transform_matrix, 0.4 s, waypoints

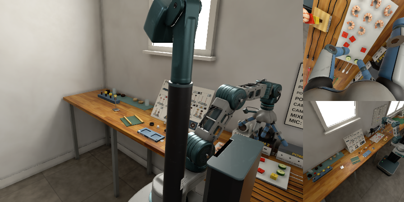R -119 -582 1052, 0 0 -100, -31 -95 0, 39, tips 0 -29 158, 124 0 138, 0 29 158, -124 0 139. Base. Camera -276 506 1558, 62 -71 -33, -75 -66 2
matrix: 0.952 -0.306 0.002 -0.119 -0.306 -0.952 0.002 -0.582 0.001 -0.002 -1.000 1.052; gripper: 0.039; thumb: 0.000 -0.029 0.158; index: 0.124 0.000 0.138; middle: 0.000 0.029 0.158; ring: -0.124 0.000 0.139
base: 0.000 0.000 0.000

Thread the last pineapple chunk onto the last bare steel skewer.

matrix: 0.987 -0.164 -0.004 -0.221 -0.164 -0.987 0.000 -0.544 -0.004 0.000 -1.000 0.926; index: 0.123 0.000 0.138; middle: 0.000 0.030 0.158; ring: -0.124 0.000 0.138
base: 0.000 0.000 0.001
